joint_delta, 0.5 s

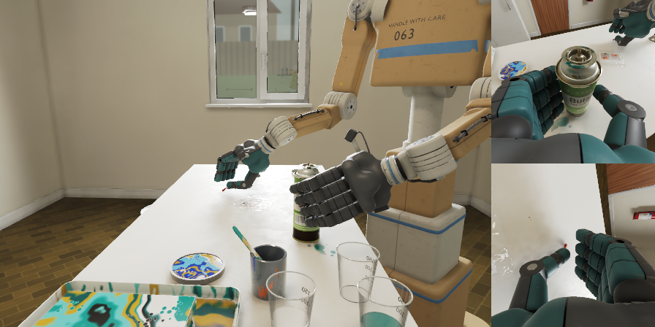R joints 11 4 73 -42 -68 88, 534 -430 47, 32 -66 -68, 15 -67 72, 9, tips 0 -19 181, 43 15 184, 14 15 184, -14 15 184, -43 15 184. L joints 28 4 49 72 -60 -1, 621 12 104, 33 -82 -47, -93 -37 0, 59, tips 0 52 180, 43 -32 183, 14 -33 183, -14 -32 183, -43 -32 183. Torso joints 643. Camera 1227 492 365, -62 -75 -22, -77 64 -1

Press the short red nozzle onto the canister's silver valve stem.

R530504468498463541499t500501500i500500500m500500500r500500500l500500500 L499500500501501498485t500484498i500508498m500508498r500508498l500508498
